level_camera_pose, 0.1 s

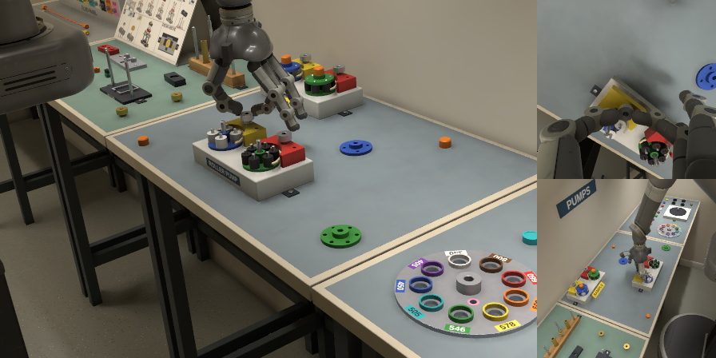R -89 515 1351, 0 100 1, 93 0 -36, 17, tips 0 -23 158, 30 95 176, 0 18 160, -30 100 174. Base. Camera 602, -4 44 90, 100 10 0
R478629588500600501593500464017t500500500i500500500m500500500r500500500 B500500500

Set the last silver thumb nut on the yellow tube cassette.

R478629587500600500592500461019t500498500m500501500
